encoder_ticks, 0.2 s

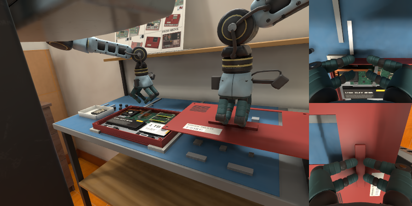R joints 86 56 -126 134 -121 65 86, 287 -181 877, 0 1 -100, -100 0 0, 9, tips 19 -13 108, 19 13 109, -19 13 109, -19 -13 109. L joints 60 50 -88 97 -112 72 -40, 448 225 845, -1 0 -100, 0 -100 0, 21, tips 19 19 109, 19 -18 108, -19 -18 108, -19 19 108. Torso joints 780. Base. Camera -114 -250 1073, 76 57 -30, 57 -81 -11
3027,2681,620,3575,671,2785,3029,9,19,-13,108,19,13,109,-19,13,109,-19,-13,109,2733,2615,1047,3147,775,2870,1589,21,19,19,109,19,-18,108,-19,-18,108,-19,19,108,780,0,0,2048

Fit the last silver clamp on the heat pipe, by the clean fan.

3028,2683,620,3577,670,2785,3030,0,19,2,95,19,-9,87,-19,-9,84,-19,9,85,2739,2579,1059,3019,807,2853,1498,22,19,19,108,19,-19,108,-19,-18,108,-19,19,108,780,0,0,2048
